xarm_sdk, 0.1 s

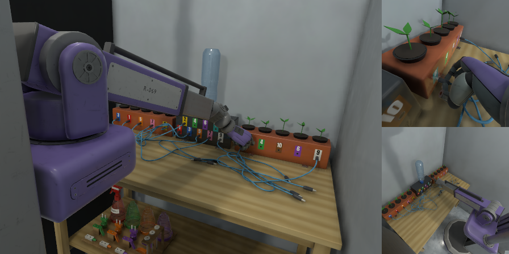R 767 -238 36, 50 3 -86, 1 -100 -3, 0, tips 17 36 104, 19 56 103, 7 33 70, -8 29 64, -17 31 56. Base. Camera -304 -407 444, 89 35 -30, 38 -92 5
arm.set_servo_cartesian([766.8, -238.0, 35.8, -178.1, -30.3, -0.1])
arm.set_gripper_position(0)
arm.move_thumb(16.8, 36.3, 104.4)
arm.move_index(19.3, 56.4, 102.8)
arm.move_middle(6.8, 32.7, 69.9)
arm.move_ring(-7.6, 29.0, 63.6)
arm.move_little(-17.1, 31.0, 56.0)
base.move(0.0, 0.0, 0.0)

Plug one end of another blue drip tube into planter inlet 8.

arm.set_servo_cartesian([773.9, -236.4, 35.4, -178.2, -30.2, 0.0])
arm.move_thumb(22.3, 62.2, 85.3)
arm.move_index(25.4, 33.8, 81.4)
arm.move_middle(6.8, 33.0, 69.7)
arm.move_ring(-7.7, 29.2, 62.7)
arm.move_little(-16.0, 30.9, 56.0)
base.move(0.1, 0.0, 0.0)
